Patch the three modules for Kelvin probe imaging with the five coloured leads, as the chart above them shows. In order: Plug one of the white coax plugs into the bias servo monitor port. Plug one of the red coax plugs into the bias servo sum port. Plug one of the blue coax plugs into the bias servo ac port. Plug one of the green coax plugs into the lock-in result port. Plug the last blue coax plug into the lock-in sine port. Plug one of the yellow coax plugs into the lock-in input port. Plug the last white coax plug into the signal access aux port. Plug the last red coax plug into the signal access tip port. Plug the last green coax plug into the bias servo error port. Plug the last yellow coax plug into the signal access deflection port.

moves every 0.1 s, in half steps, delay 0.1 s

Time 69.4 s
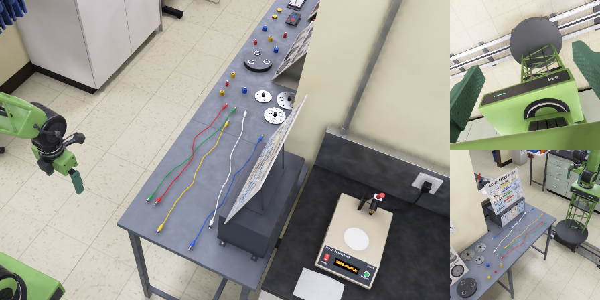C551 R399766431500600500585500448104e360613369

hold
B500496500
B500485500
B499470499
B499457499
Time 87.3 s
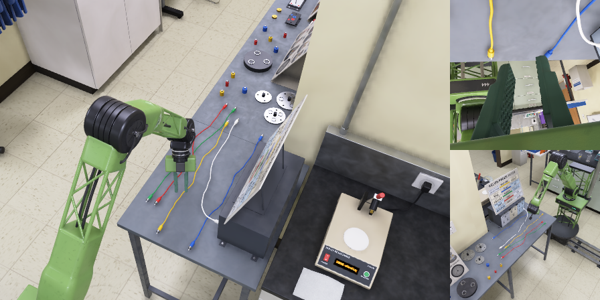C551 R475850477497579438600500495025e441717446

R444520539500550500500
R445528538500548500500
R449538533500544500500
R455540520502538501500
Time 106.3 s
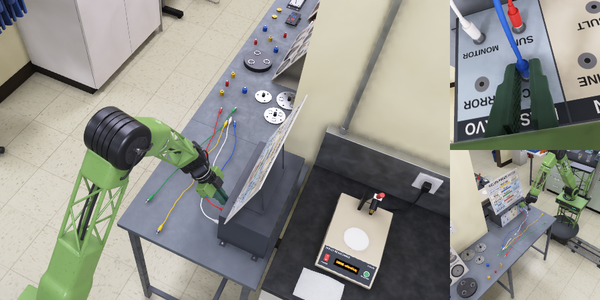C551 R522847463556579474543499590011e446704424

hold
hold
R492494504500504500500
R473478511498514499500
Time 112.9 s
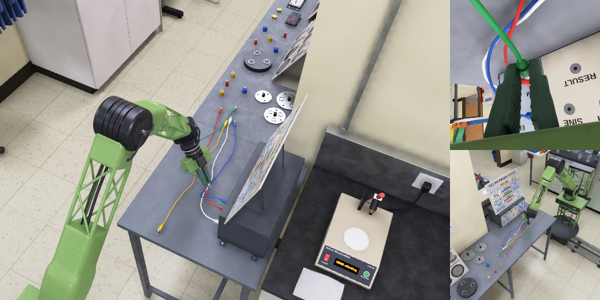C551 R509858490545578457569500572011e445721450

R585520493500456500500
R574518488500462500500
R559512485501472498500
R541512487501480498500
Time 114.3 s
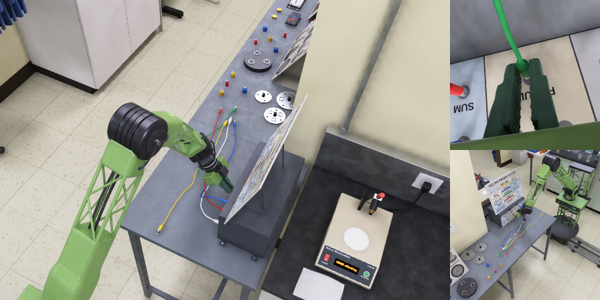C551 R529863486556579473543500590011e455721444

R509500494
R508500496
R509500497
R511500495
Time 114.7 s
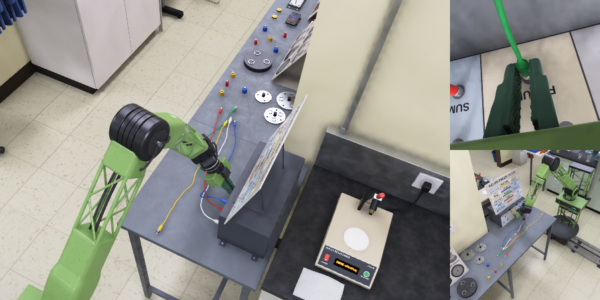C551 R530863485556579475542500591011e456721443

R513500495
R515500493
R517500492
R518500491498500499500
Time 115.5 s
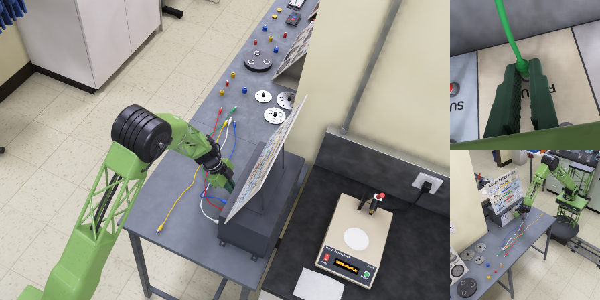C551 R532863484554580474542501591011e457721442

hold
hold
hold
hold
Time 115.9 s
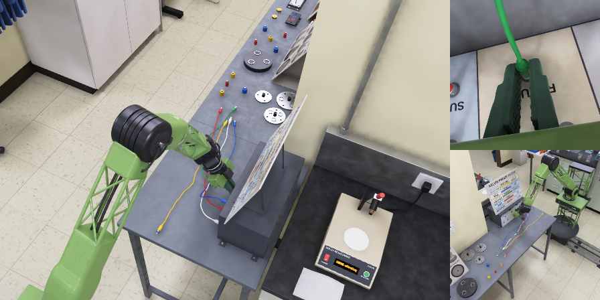C551 R532863484555580474542500591011e457721442

hold
R501500498
hold
hold
R500500500498500499514
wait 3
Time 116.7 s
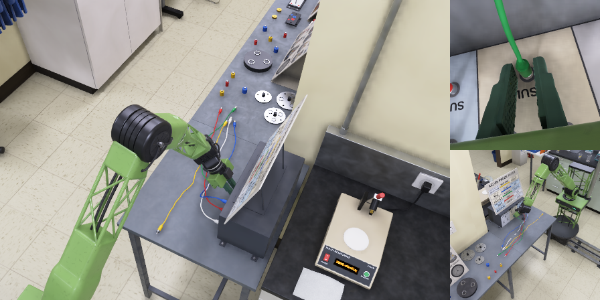C551 R532863484555579474542501591025e457722443

R491492506503504502500
R476474517506510509500
R466458540509516516500
R466454564512524521500
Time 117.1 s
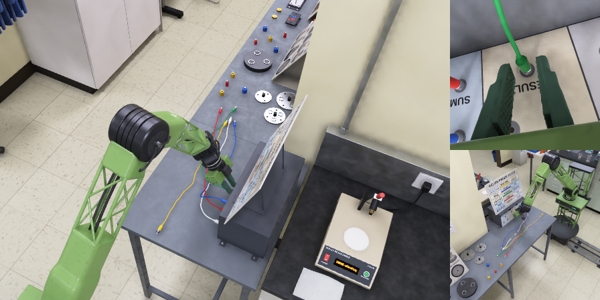C551 R528858489549583473548500587025e454719442

R472458583518530527500
R482466594521532529500
R493476599524534529500
R502484600527534528500
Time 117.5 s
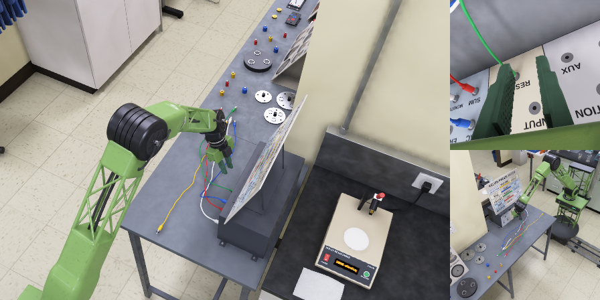C551 R523850508525594477568500574025e456722445

R507488597531534526500
R509492596532534524500
R512498596531534521540
R517502596532534520540
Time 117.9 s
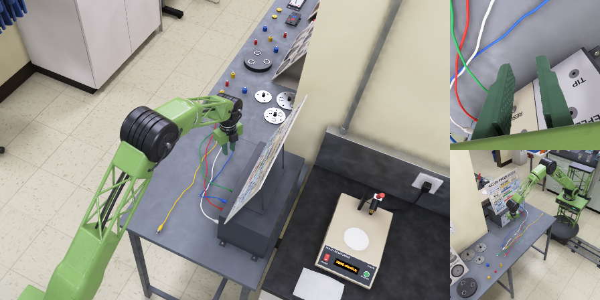C551 R524848526506600493582500557025e461728448

R518502595535534517540
R521504597538536516530
R521508600537536513500
R525514605538534512500
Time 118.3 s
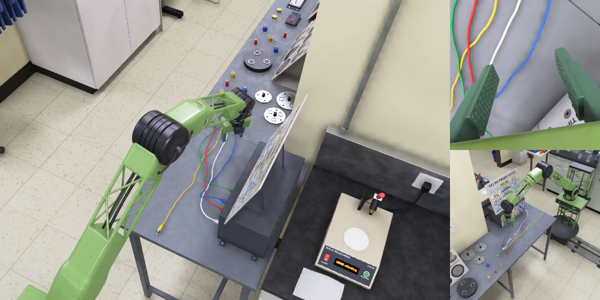C551 R528849550494598521595500530068e469738453

R524520603539532507500
R525530597535530505500
R519536581528526502500
R515540556521520502500
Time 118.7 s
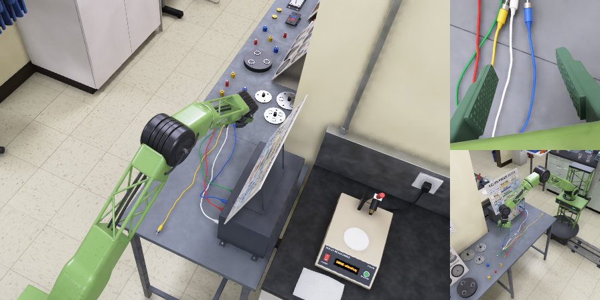C551 R532853569496590542599500511068e472745457

R507530529514512500500
R505516511
hold
hold
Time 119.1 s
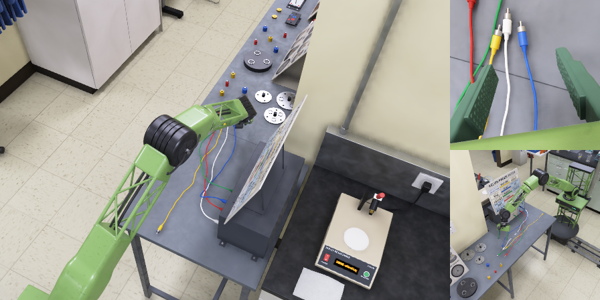C551 R533858574498587550600499504068e473750460

hold
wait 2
R496502502
hold
hold
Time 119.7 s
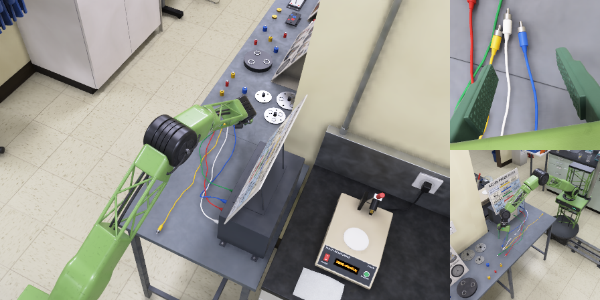C551 R533858575499587550600499504068e473750460

hold
R500514514500504500460
R499530530500508500460
R498554542500510500460
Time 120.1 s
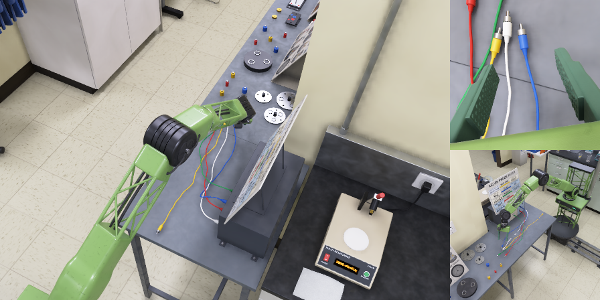C551 R533861578500587550600499501054e473753463

R501564542500510500468
R503558531
R501540516
R499520504
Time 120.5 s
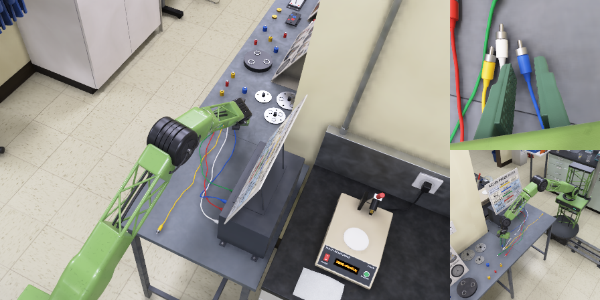C551 R533873584502587549600500497022e474763469

R499514502
hold
hold
R500506500500502500500
R500506500500502500478
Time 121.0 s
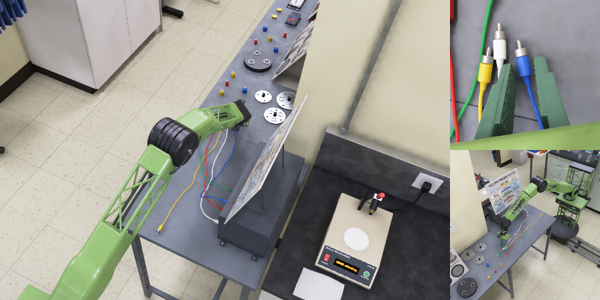C551 R533874584502587550600500496022e474763469

hold
hold
hold
hold
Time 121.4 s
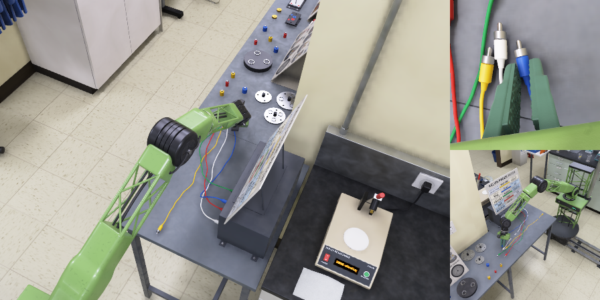C551 R532874584502587550600500496012e474763470

hold
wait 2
R498478492500508500500
R497452479500520500500
R489426459500530500500
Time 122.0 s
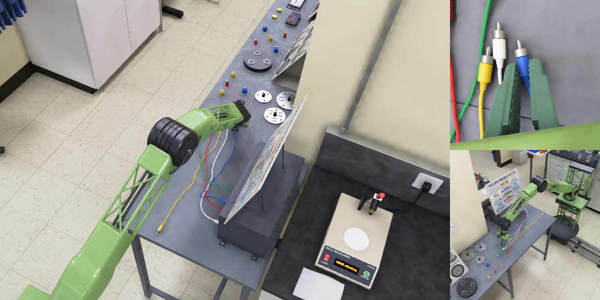C551 R533872583504587550600500491012e472758467

R485430441498538499500
R480440433498540499500
R480454433500540500500
R482468434500538500500
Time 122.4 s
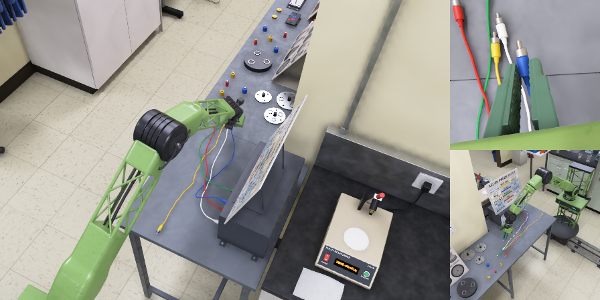C551 R529858571518586547593500465012e463740458

R484474438498534499500
R485478444497532501500
R486484447499532502500
R486484447500532500500
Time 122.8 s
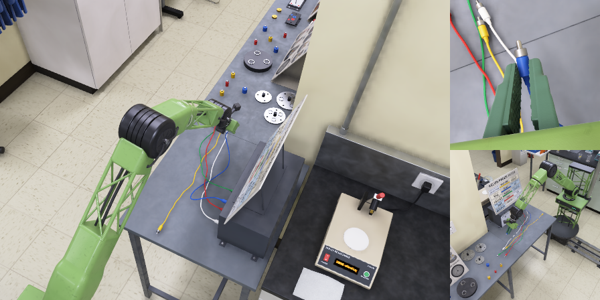C551 R526853559528586542583500444012e458731453

R485486448498530499500
R487488448498532499500
R487488445500534500500
R486488439500536500500
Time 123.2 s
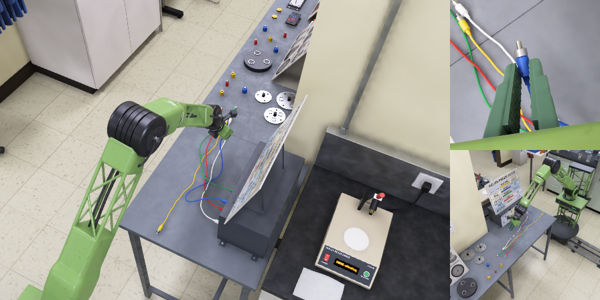C551 R523849546539586533566499425012e451722447

R484488435499538502500
R482490427499542502500
R482492417500548500500
R480492409498552499500
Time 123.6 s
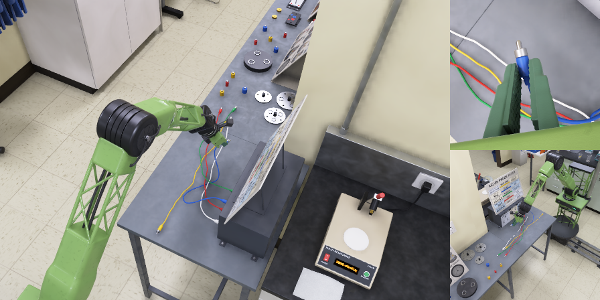C551 R520847531546586521541500409012e446715442

R481492407497554501500
R483494404499552502500
R487496399499552502500
R491498392499554502500
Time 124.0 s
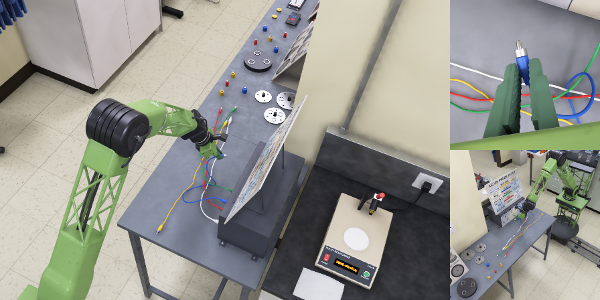C551 R517845513550586505508500400012e443711438

R500502391499552502500
R514506395498546499500
R527510412497540501500
R532512439499530502500
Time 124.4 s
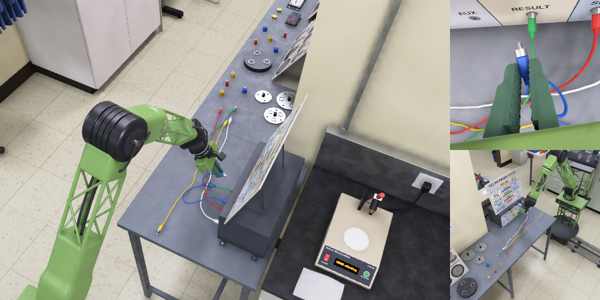C551 R518846488549586484469500405012e445707431

R530510463500518500500
R519508484500508500500
hold
hold
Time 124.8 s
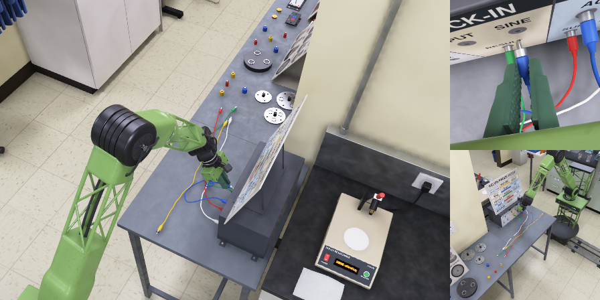C551 R523847481546586479458500409012e449708430

hold
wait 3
R503500499500502500500
R506498495498504499500
R507498493
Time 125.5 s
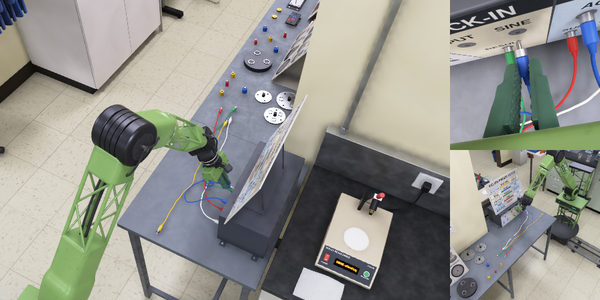C551 R524847481546586478457500410012e449709430

R509500494
R511500495
R511500495
R511500495
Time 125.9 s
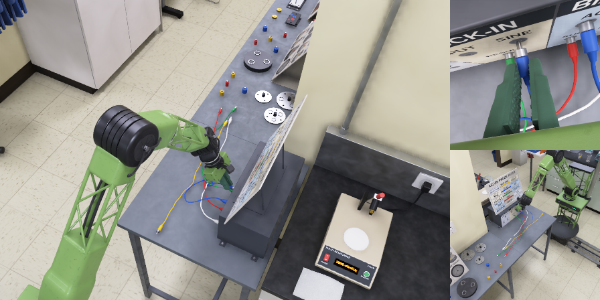C551 R526847480546586477456500410012e450709430

R512500493
R513500495
R515500493
R518500491
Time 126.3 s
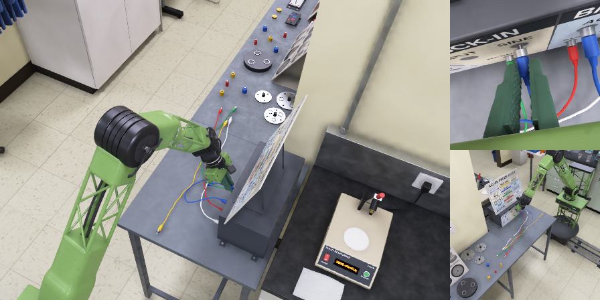C551 R526847480545586478456500410012e451709429

R516500491
R518500491
R521500490
R522502489
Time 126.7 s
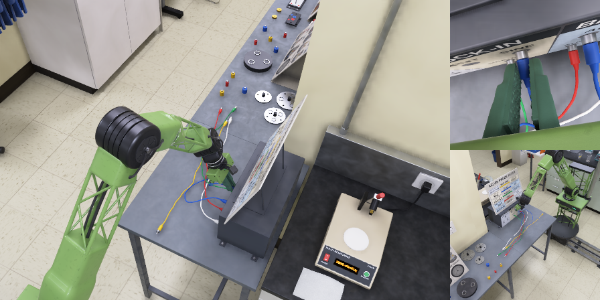C551 R528847479545587478456500410012e452709429

R500500500
R496500502499500497500
hold
R501500498
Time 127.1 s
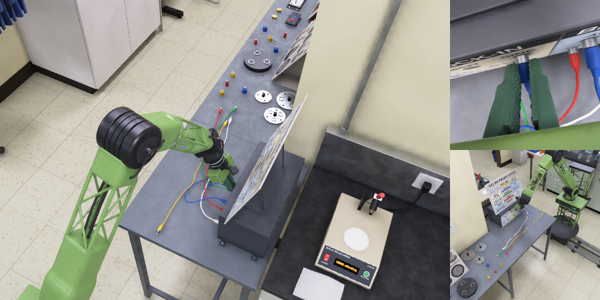C551 R529847479546586478456500410012e452709429

hold
hold
hold
R497500501
hold
hold
R500500500
hold
hold
hold
R500500500
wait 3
R500500500500500500513
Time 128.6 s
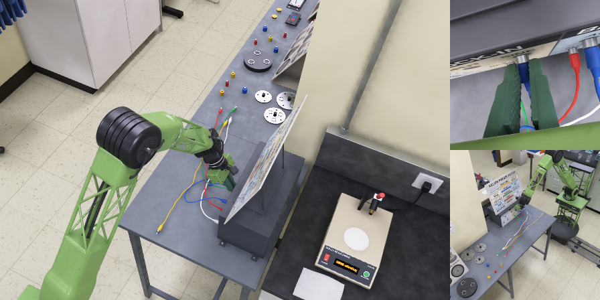C551 R529847479546586478456500410012e452709429

hold
hold
hold
R496498502500498500500
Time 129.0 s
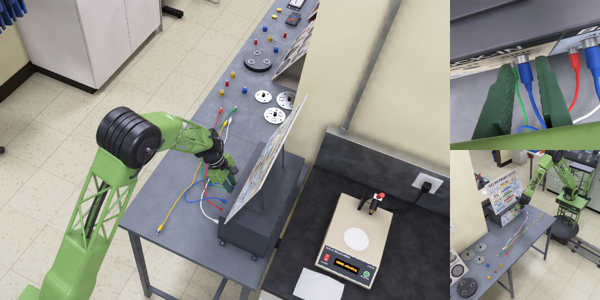C551 R529847479546586478456500410025e452709429

R480486508504490505500
R463474516507482512500
R448466513506474519500
R440472513506468523500
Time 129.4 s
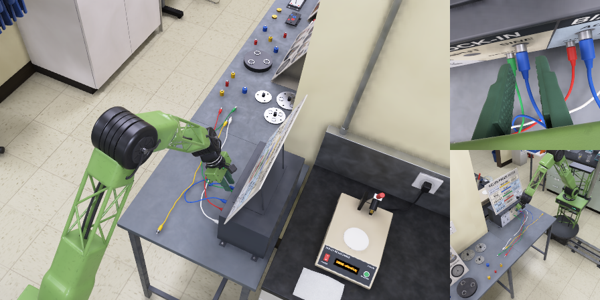C551 R523843481542589484465500406025e447704424

R434478504508466527500
R431486499507464529500
R434494494504462529500
R435500489501462530500
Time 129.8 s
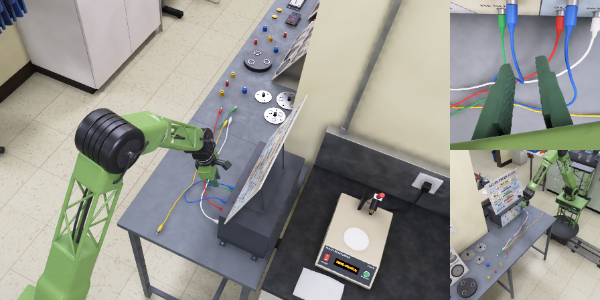C551 R511839481529596496487500401025e443699417

R438506484500462532500
R438508481497460532500
R439514480495460533500
R439518480493460532500
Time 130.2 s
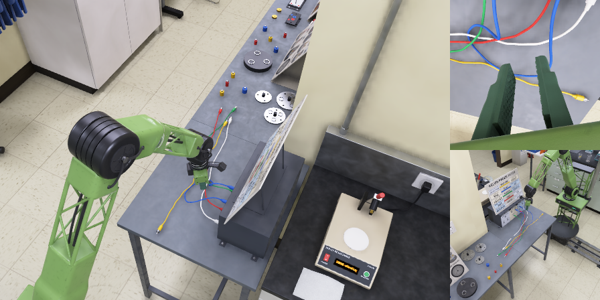C551 R497840478508600501516499401025e441696412

R441520477491460530500
R444520476489460531500
R446522473485462529500
R446524473484462528500
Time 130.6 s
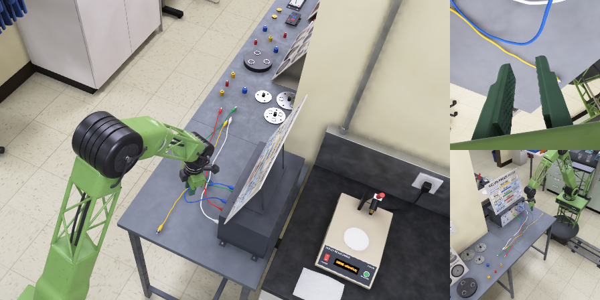C551 R483844472485598491548500412025e444699415

R445528470481460528500
R445532470479460527500
R447534468479460524500
R449536465476460520500
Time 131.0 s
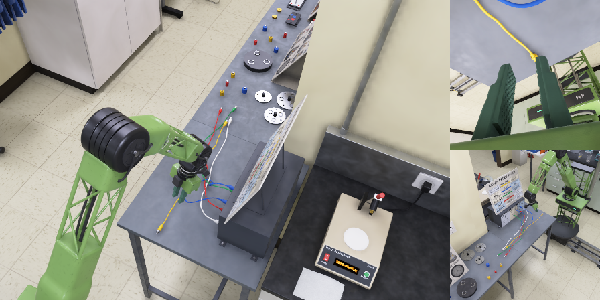C551 R472850465472592471572500430025e446704425

R453542466476464517500
R458544469478468514500
R471540475482474512500
R482534480487482508500
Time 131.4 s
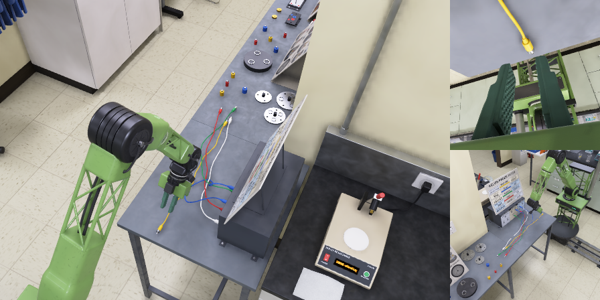C551 R462859458473582450587499451025e446712437

R492522487492490504500
hold
hold
hold
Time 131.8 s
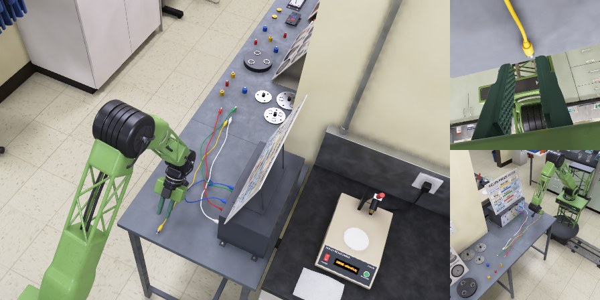C551 R461863456474579444590500457025e446714440

hold
hold
hold
R503500499
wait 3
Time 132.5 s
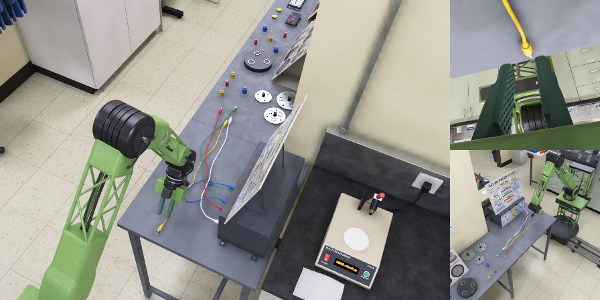C551 R461863456474579444590500457025e447714440

R495508487
R489518473
R486532464
R486542461
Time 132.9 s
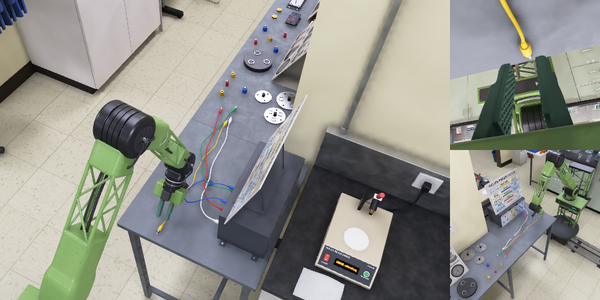C551 R460866452474579444590500457025e448715440

R489538473
R495526487503500499497
R498516496
R498510499500500500500
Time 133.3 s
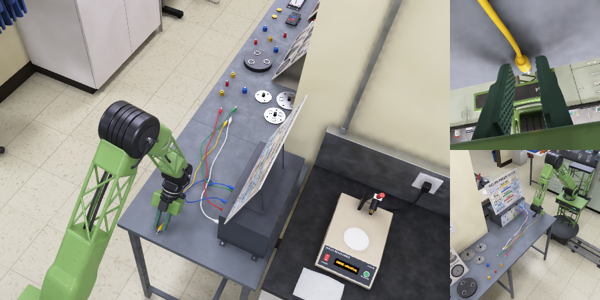C551 R458873447474579445590500457023e450717442

hold
R500504500500500500490
R500504500500500500479
hold
